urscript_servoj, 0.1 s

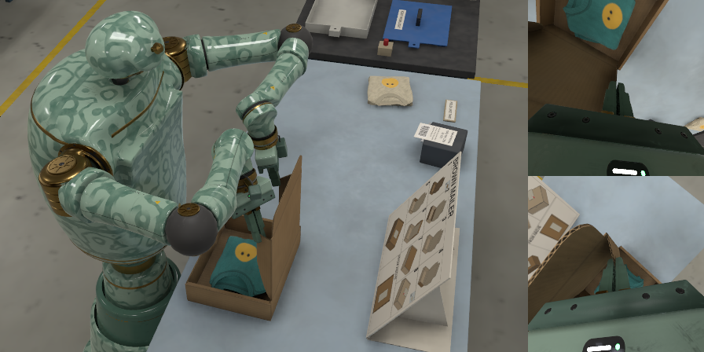R joints 105 20 -99 123 -146 123 95, 399 -87 247, 35 -24 -91, -57 -82 0, 2. L joints 101 31 -93 128 120 -113 151, 377 103 246, 19 6 -98, -31 95 0, 2. Torso joints 358. Base. Camera 767 -1092 1366, -25 71 -66, 95 32 -1
servoj([1.8341, 0.3457, -1.7285, 2.1470, -2.5404, 2.1408, 1.6503]) # right
rq_move(250) # right
servoj([1.7638, 0.5465, -1.6167, 2.2264, 2.0894, -1.9660, 2.6357]) # left
rq_move(250) # left
set_torso([0.358])
set_base([0.000, 0.000, 0.0000])

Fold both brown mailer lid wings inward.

servoj([1.8320, 0.3498, -1.7236, 2.1516, -2.5402, 2.1358, 1.6505]) # right
servoj([1.7605, 0.5483, -1.6150, 2.2318, 2.0812, -1.9624, 2.6368]) # left
rq_move(255) # left
